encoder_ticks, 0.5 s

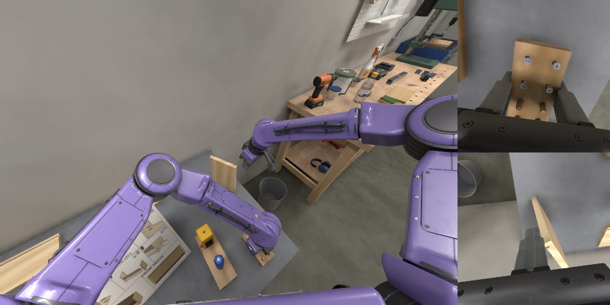R joints 124 28 42 101 -46 -52 26, 531 -107 233, 13 21 -97, -63 77 8, 0. L joints 93 -17 55 94 -74 -63 -21, 276 -127 55, 1 -1 -100, 52 -85 1, 60. Torso joints 829. Base. Camera 129 -6 763, 67 -5 -74, -8 -100 0
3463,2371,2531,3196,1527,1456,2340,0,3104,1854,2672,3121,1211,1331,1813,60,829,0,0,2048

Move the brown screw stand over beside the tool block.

3463,2371,2530,3197,1525,1458,2341,0,3008,1868,2671,3072,1155,1291,1810,49,829,0,0,2048
